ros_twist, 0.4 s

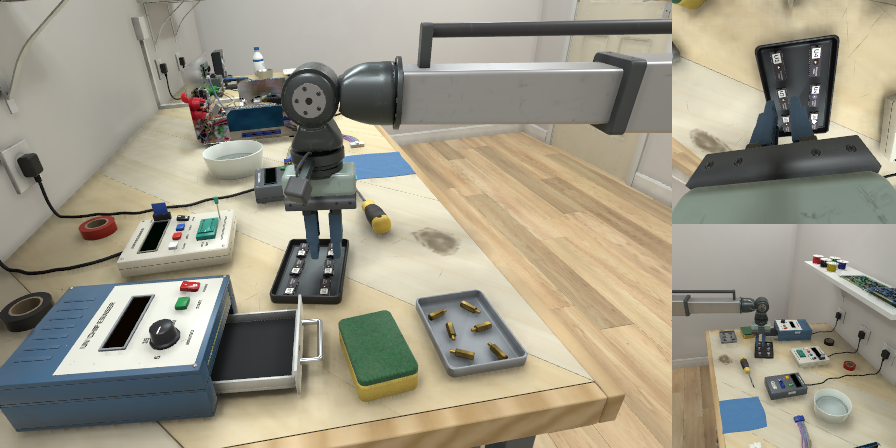R 827 511 46, 0 0 -100, 83 56 0, 21. Camera 498 894 365, 55 -68 -49, -80 -60 -7

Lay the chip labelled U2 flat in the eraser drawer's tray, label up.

twist: {linear: {x: -0.001, y: 0.000, z: -0.058}, angular: {x: 0.00, y: 0.00, z: 0.00}}
gripper: {position: 0.021}
